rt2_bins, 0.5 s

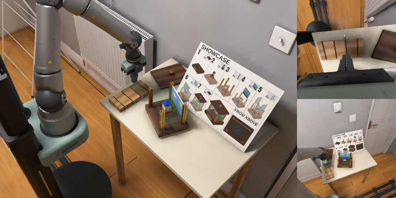R 419 -60 904, 0 0 -100, 100 0 0, 2. Camera -221 -863 1850, 46 51 -72, 74 -67 1

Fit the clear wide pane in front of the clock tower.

0 112 117 188 128 127 115 255
